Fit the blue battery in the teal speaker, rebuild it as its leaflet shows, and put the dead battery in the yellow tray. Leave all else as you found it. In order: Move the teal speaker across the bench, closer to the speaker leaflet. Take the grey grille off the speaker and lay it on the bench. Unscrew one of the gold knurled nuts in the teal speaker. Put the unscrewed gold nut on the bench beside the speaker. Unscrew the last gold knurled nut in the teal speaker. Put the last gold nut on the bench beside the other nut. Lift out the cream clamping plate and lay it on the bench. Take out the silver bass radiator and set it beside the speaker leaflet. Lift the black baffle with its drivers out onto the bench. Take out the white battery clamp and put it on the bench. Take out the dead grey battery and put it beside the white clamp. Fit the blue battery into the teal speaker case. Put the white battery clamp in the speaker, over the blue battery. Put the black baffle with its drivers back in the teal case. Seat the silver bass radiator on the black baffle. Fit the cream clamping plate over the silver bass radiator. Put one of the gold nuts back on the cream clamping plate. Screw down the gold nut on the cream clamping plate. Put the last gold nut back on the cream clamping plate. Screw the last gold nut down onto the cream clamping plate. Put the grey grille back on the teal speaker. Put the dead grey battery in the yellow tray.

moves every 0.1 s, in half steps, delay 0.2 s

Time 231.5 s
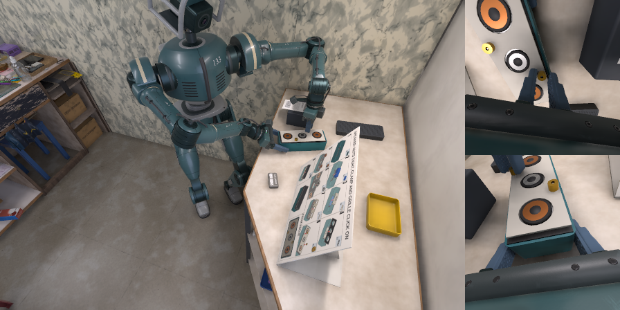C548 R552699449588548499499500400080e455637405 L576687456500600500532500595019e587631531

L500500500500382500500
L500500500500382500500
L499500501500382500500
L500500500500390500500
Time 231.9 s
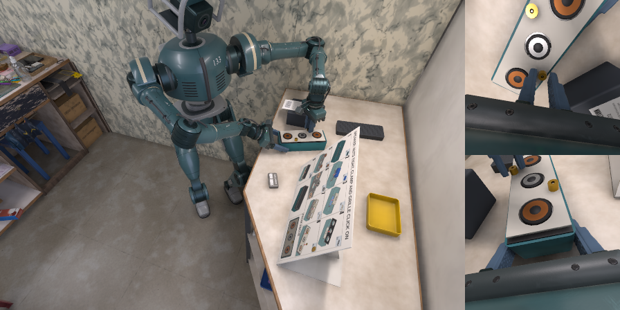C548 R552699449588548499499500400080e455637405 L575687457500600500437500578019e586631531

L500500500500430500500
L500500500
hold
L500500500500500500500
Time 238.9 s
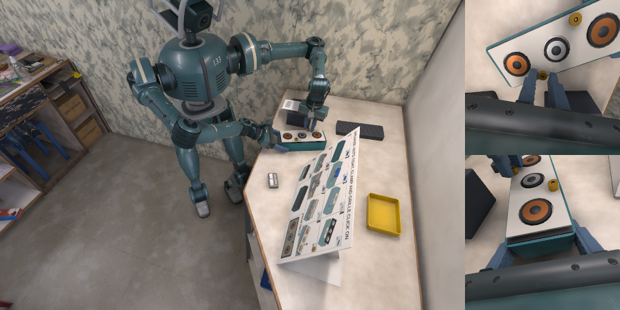C548 R552699449588548499499500400080e455637405 L576688456500600500433500574013e586631531

L499500501500618500500
L499500501500618500496
L499500501500618500500e501492501
L499500501500618500500
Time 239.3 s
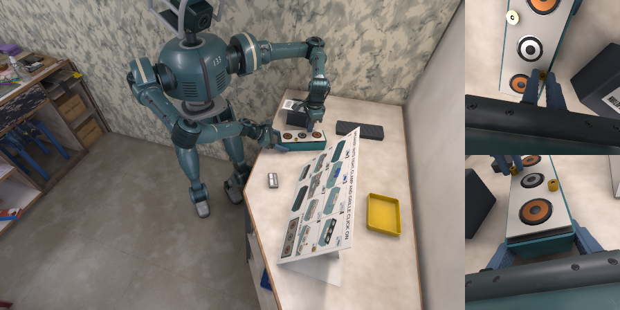C548 R552699449588548499499500400080e455637405 L576688456500600500527500596012e586631531

L499500501500618500500
L500500503501618499500
L500500503501618499500
L501500501501618499500
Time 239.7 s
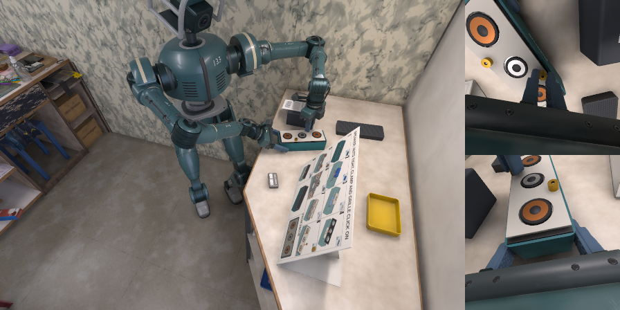C548 R552699450588548500500500400080e455637405 L575688456500600499592500540012e587630531

L501500501501618499500
L501500501501618499500
L501500501500618500500
L501500501500618500500
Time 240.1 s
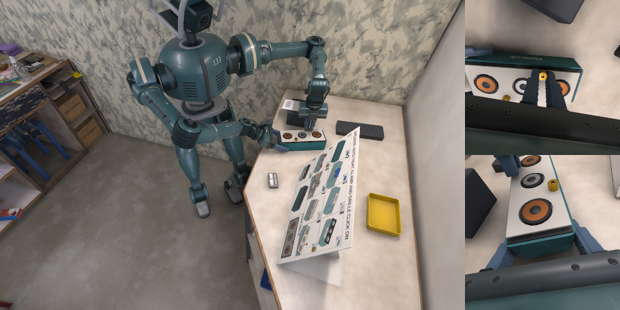C548 R552699450588548500499500400080e455637405 L575688456500600500593500463012e587631531

L503500500501618499500
L503500500501618499500
L503500500499618499500
L503500500499618499500
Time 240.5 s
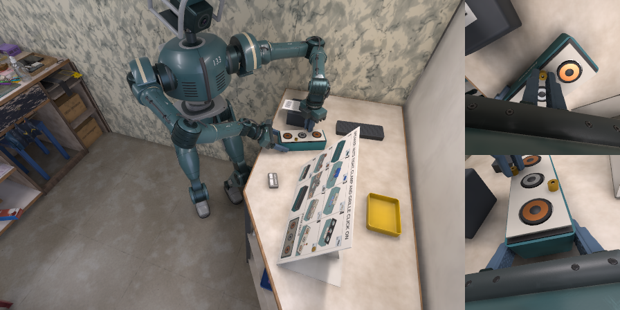C548 R552699450588548499499500400080e455637405 L575688457500600500529500404012e587631531

L503500500499618499500
L503500500500618500500
L501500499500618500500
L501500499499618499500
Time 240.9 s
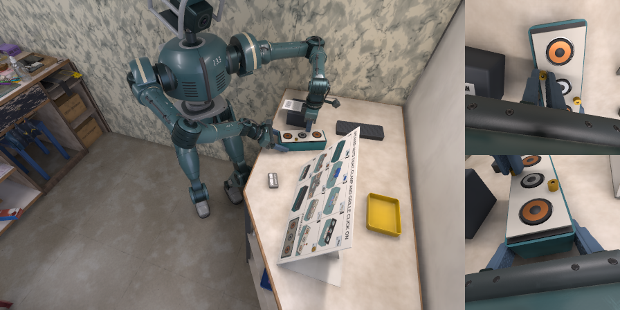C548 R552699450588548499499500400080e455637405 L575688457500600500444500417012e587631531

L501500499499618499500
L501500499499610499500
L501500499500570500500
hold
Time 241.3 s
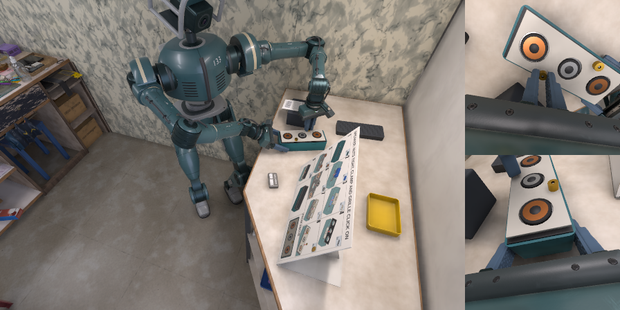C548 R552699450588548499499500400080e455637405 L575688457500600500401500489012e587631531

hold
hold
L500500500500450500510
L500500500500400500507
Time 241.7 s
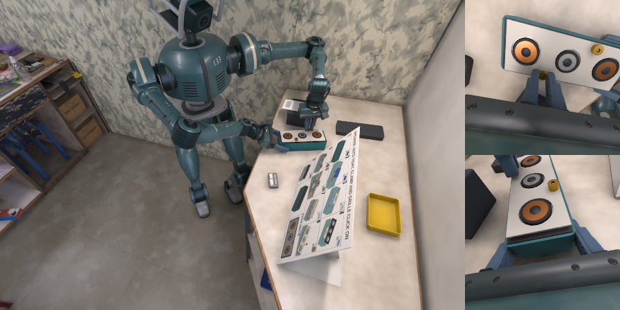C548 R552699450588548499499500400080e455637405 L575688457500600500400500500012e587631531

L500500500500384500500
L500500500500382500500e501492499
L500500500500382500500
L500500500500382500500
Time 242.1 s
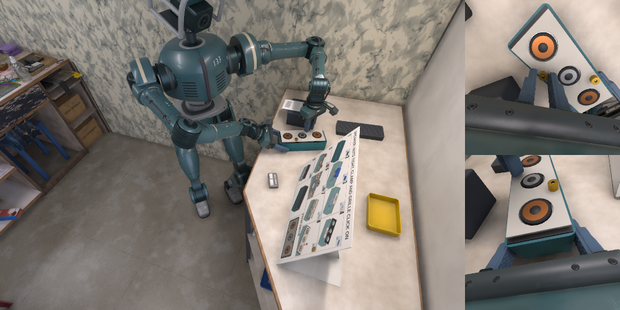C548 R552699449588548499499500400080e455637405 L575688457500600500431500428019e587630531

L497500500500382500500
L499500499500382500500
L500500500500382500500
L501500501500382500500
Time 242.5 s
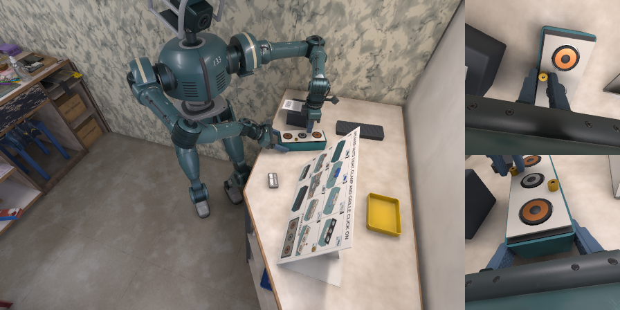C548 R552699449588548499499500400080e455637405 L575688457500600500513500401019e587630531

L500500500500382500500
L500500500500382500500
L500500500500382500500
L500500500500382500500
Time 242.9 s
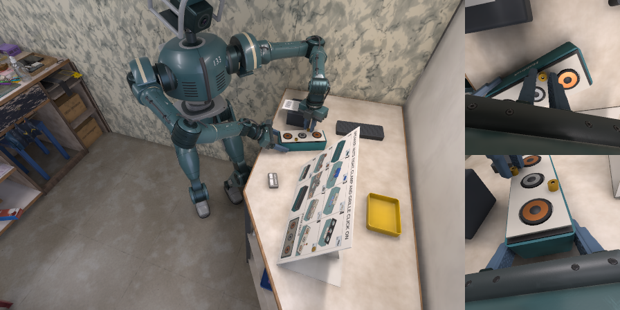C548 R552699449588548499499500400080e455637405 L575688457500600500586499448019e587630531

L500500500500382500500
L500500500500382500500
L500500500499382501500
L500500500499382501500
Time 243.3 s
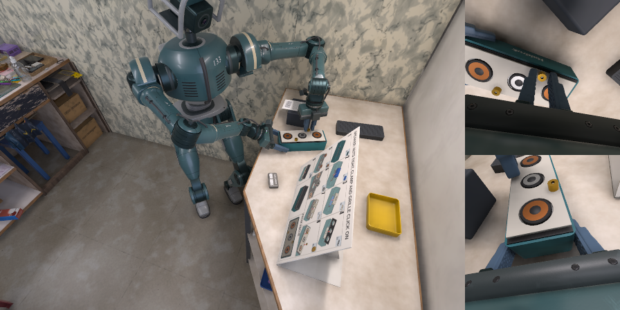C548 R552699449588548499499500400080e455637405 L575688457501600500589499545019e587631531

L500500500500382500500
L500500500500382500500
L500500500500382500500
L500500500499382501500
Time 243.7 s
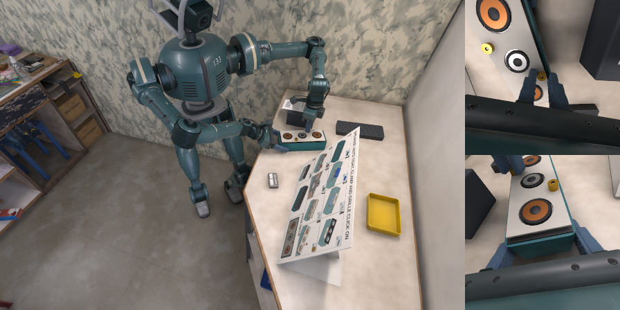C548 R552699449588548499499500400080e455637405 L575688457501600500532500595019e587631531

L500500500499382501500
L500500500500382500500
L500500500500382500500
L500500500500390500500
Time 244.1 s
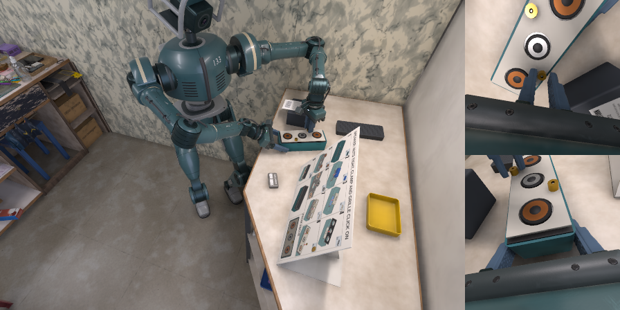C548 R552699449588548499499500400080e455637405 L575688457500600500446500584019e586631531

L500500500500432500500
L500500500500476500500
hold
hold
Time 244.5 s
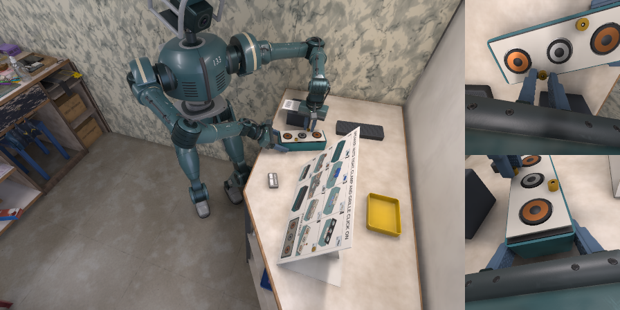C548 R552699449588548499499500400080e455637405 L576688457500600500411500545019e586631531

L500500500500550500481
L500500500500600500500
L500500500500616500500
L500500500500618500500
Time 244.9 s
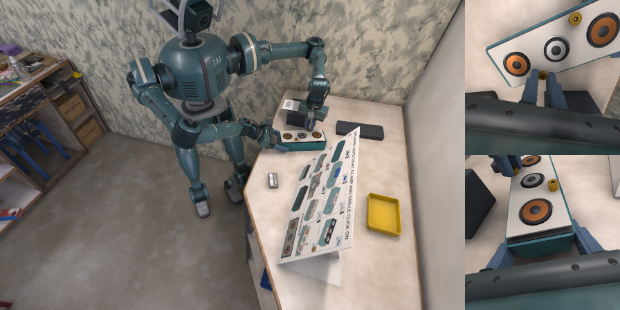C548 R552699449588548499499500400080e455637405 L576688456500600500441500581012e586631531

L499500501500618500500e501490499
L499500501500618500500
L499500501500618500500
L499500501500618500500
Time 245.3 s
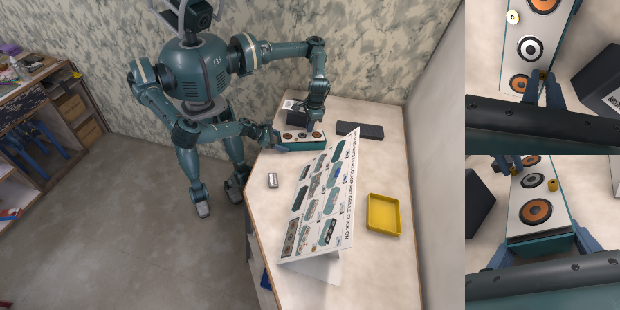C548 R552699449588548499499500400080e455637405 L576688456501600500516500599012e587630531

L499500501500620500500
L499500501501620499500
L500500503501618499500
L501500501503618500500
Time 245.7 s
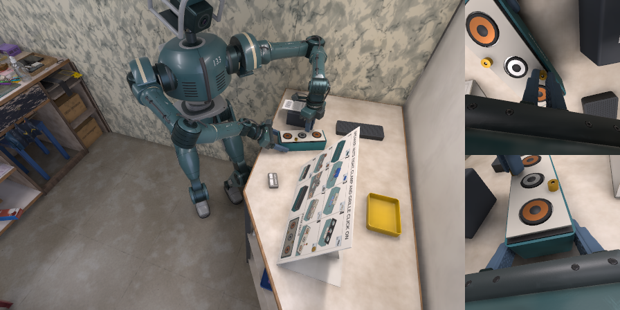C548 R552699450588548500499500400080e455637405 L575688456500600499587500549012e587630531

L501500501501618499500
L501500501500612500500
L501500501500586500500
L501500501501556499500
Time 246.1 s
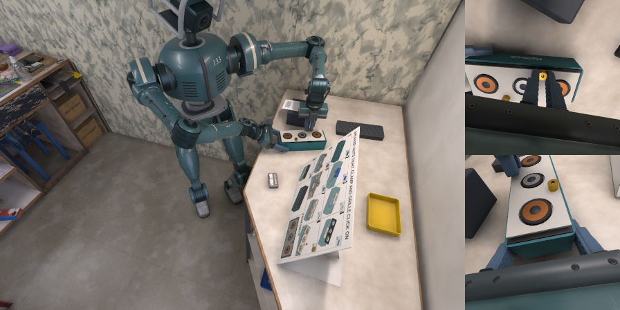C548 R552699450588548500499500400080e455637405 L575688456500600500594500465012e587630531

L503500500501542499500
L503500500500540500500
L503500500500540500500
L503500500499540499500
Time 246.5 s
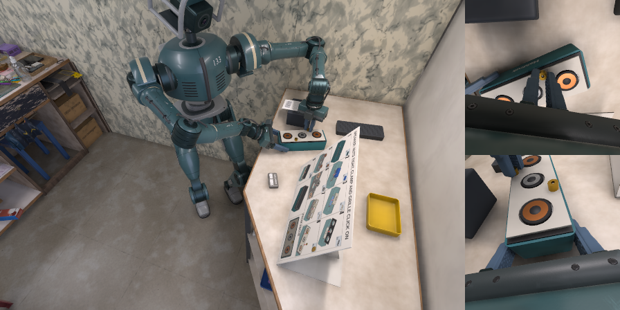C548 R552699450588548499499500400080e455637405 L575688456500600500575500433012e587631531

R500500500500500500500 L500500500500484500500
hold
hold
hold
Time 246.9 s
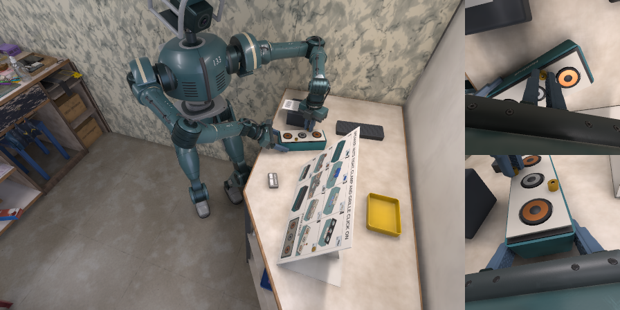C548 R552699450588548500499500400080e455637405 L575688456500600500574500433012e587631531

hold
L500500500500522500500
L500502500500544500500
L500502500500554500500
L500500500500492500500
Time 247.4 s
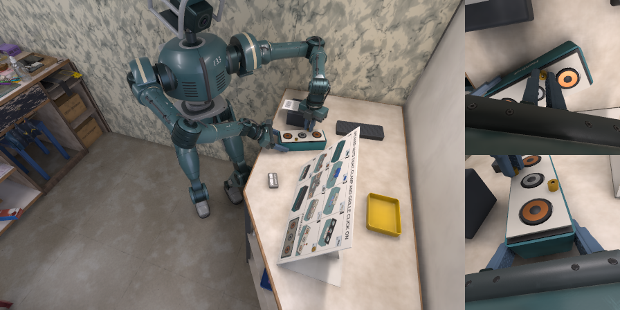C548 R552699450588548499499500400080e455637405 L575688456500600500566500425012e587631531

L500500500500468500500
hold
hold
hold
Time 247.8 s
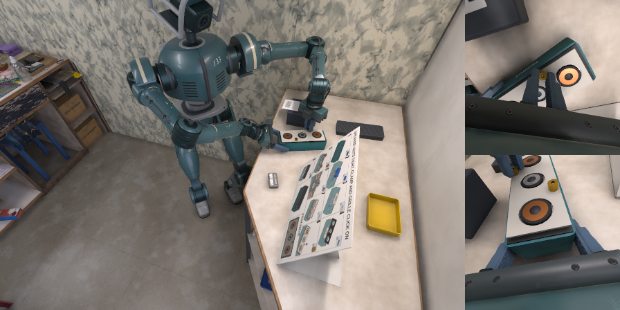C548 R552699450588548499499500400080e455637405 L575688456500600500565500424012e587631531

L500500500500500500510
hold
hold
hold
hold
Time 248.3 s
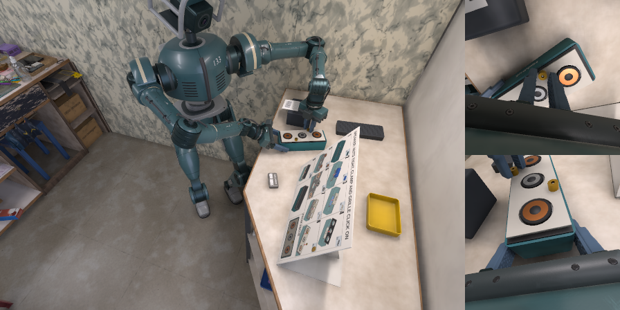C548 R552699450588548499499500400080e455637405 L575688456500600500565500424022e587631531

hold
L500496500
L500482500
L506466497500502500540
L530456482500516500540
L561454466500532500540
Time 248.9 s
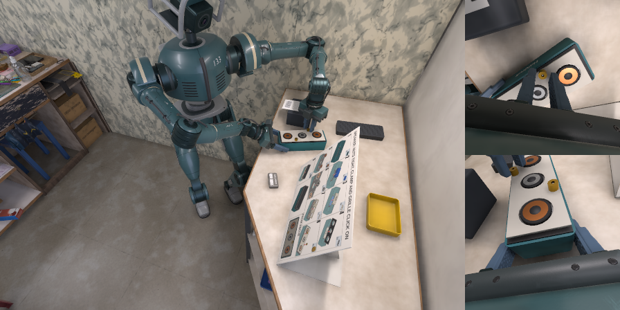C548 R552699450588548499499500400080e455637405 L575685456500600500565500424022e587630531

L591468462500542500540
L612482470500548500540
L623494487499550499540
L626498504499548499538
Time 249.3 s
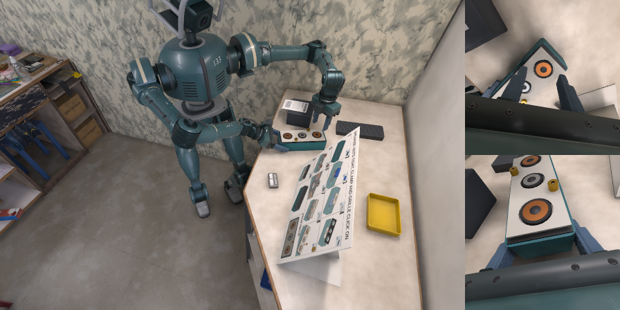C548 R552699450588548499499500400080e455637405 L591677450499600500544501410058e588635523

L624502522500548497500
L620506538499548496500
L612514556499548496500
L599518565500546497500
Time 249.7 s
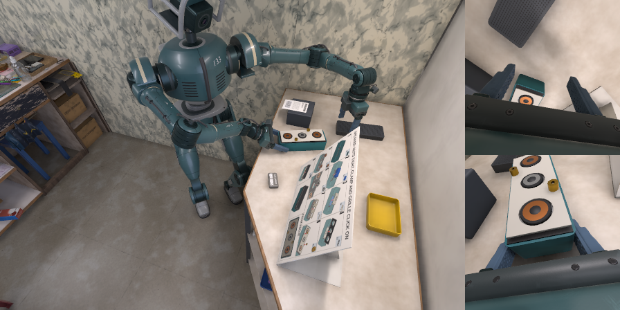C548 R552699450588548499499500400080e455637405 L617677452499600500509501400094e588635520

L571528559500538497500
L543534545500528497500
L519524526500516497500
L507508510
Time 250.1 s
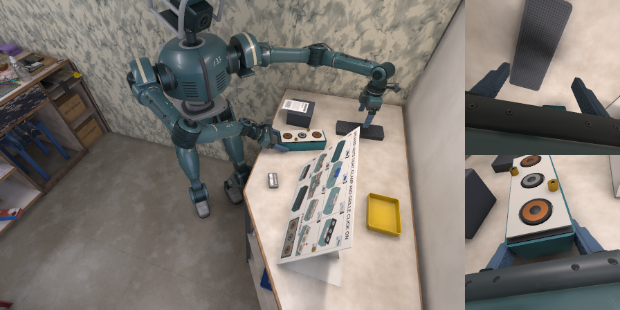C548 R552699450588548499499500400080e455637405 L635682464499600500477500403100e588634522

hold
hold
L501520499
L501540499
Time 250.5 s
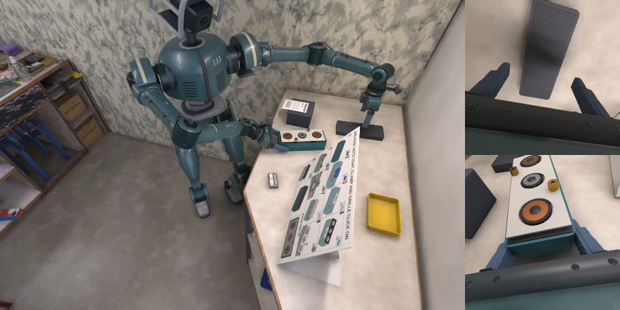C548 R552699450588548499499500400080e455637405 L637684466500600500473500404100e588634523

L501556499
L500560500
L500552500
L500538500500498500487
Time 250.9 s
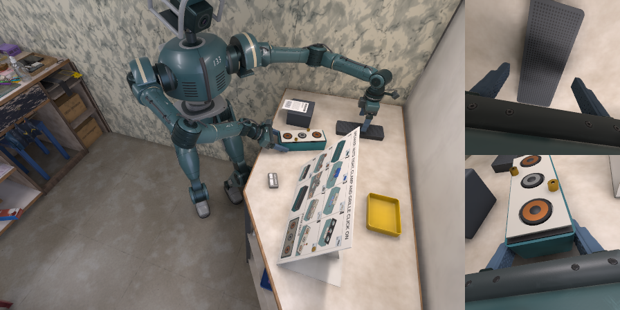C548 R552699450588548499499500400080e455637405 L637695466500600500473500404100e588637523

L500522500
L500508500
hold
L500500500500500500486
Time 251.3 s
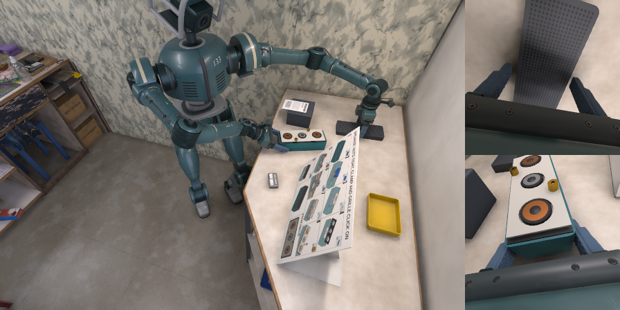C548 R552699450588548499499500400080e455637405 L637700466500600500474500403087e587639522

hold
L500502500
hold
L500502500500500500492
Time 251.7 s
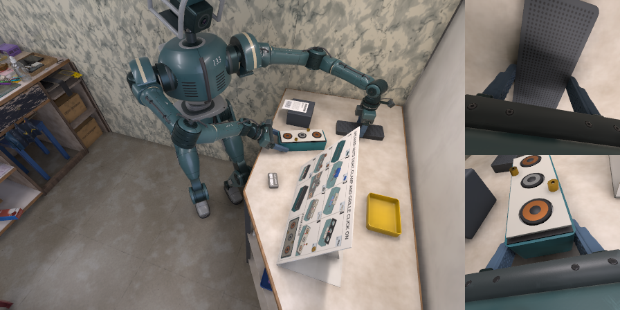C548 R552699450588548499499500400080e455637405 L637700466500600500474500403079e587639522

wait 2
L500492500
L499480499
L489450497499498499500
L473426495500494500500
L451418489500492500500
L431422483500492500500
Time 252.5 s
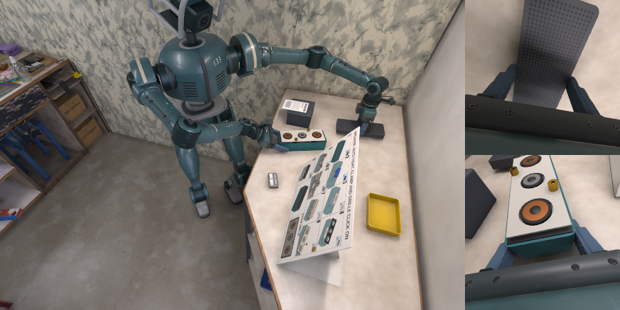C548 R552699450588548499499500400080e455637405 L635693466501600500475500403079e587635525

L414434480500492503500
L406444477500490503500
L400458477501490501500
L396466475501492501500
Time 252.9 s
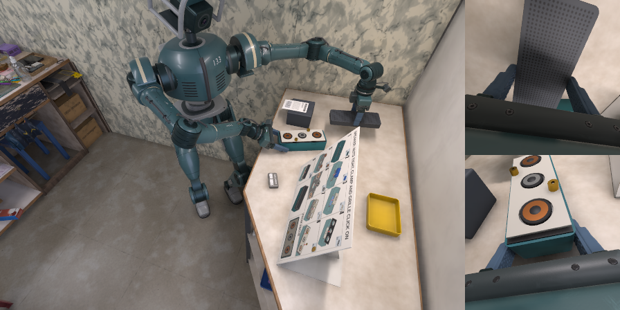C548 R552699450588548499499500400080e455637405 L617675461501600500483500402079e587630530

L392476474500492503500
L390486473500490503500e504502487
L390496473499490501500
L390506473499492501500
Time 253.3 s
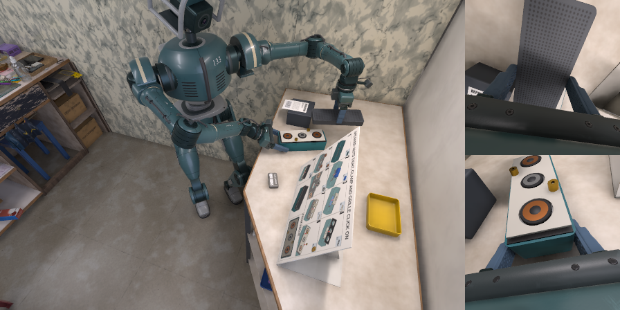C548 R552699450588548499499500400080e455637405 L597670457501600500488500401079e587629529

L396524475501492501500
L407538476501492501500
L437548483500492503500
L468548492
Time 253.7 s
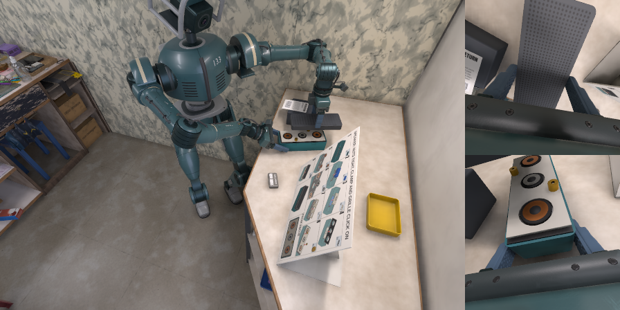C548 R552699450588548499499500400080e455637405 L574673451501600500495500400079e588635522

L489538497
L496524499
L500512500
hold
